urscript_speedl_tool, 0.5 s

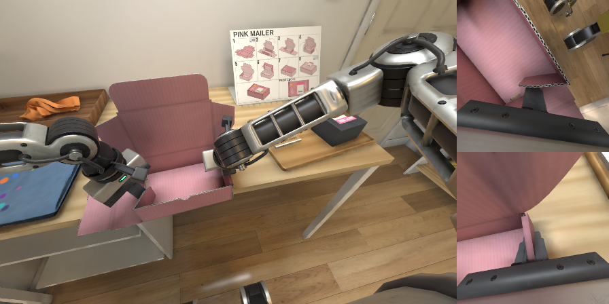R -23 402 348, -16 82 55, 96 0 28, 9. L -214 393 227, 17 98 8, -53 16 -83, 0. Base. Head -13 46. Camera 1226, 0 72 70, 100 0 0

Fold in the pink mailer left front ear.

speedl(in_tool([0.000, 0.000, 0.000, 0.00, 0.00, 0.00]), a=5) # right
rq_move(255) # right
speedl(in_tool([0.082, -0.013, 0.009, -0.01, -0.01, 0.00]), a=5) # left
rq_move(254) # left
set_base([0.000, 0.000, 0.000])
set_head([0.00, 0.00])
